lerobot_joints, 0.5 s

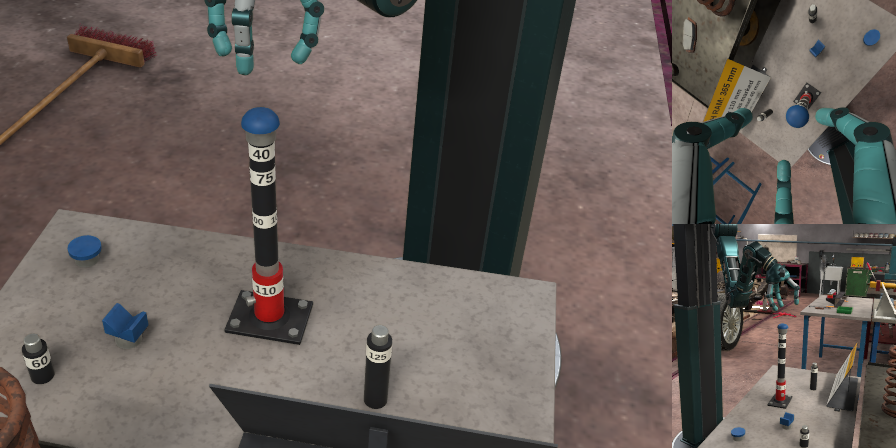R joints 27 20 130 37 -100 159, 488 -100 437, 28 9 -96, -91 -30 -29, 84, tips 0 -50 153, 44 25 153, -44 25 152. Torso joints 802. Base. Camera 1234 384 924, -68 -35 -64, -46 89 2
{"j1.pos": 26.8, "j2.pos": 20.4, "j3.pos": 129.6, "j4.pos": 36.8, "j5.pos": -100.2, "j6.pos": 158.6, "grip.pos": 57, "thumb_x.pos": 0.0, "thumb_y.pos": -50.4, "thumb_z.pos": 152.7, "index_x.pos": 43.7, "index_y.pos": 25.2, "index_z.pos": 152.7, "middle_x.pos": -43.8, "middle_y.pos": 25.3, "middle_z.pos": 152.5, "t1.pos": 802.0, "forward.pos": 0.0, "left.pos": 0.0, "turn_left.pos": 0.0}

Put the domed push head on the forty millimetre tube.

{"done": true}
